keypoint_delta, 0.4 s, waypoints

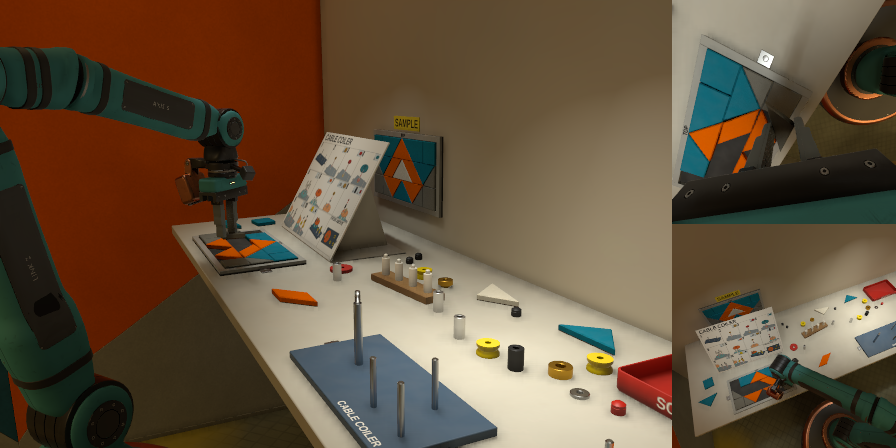R -250 301 1330, 1 100 -1, -47 0 -88, 29. Camera 389, -1 22 98, 100 3 0

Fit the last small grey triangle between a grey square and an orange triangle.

R485548529492499499503499504
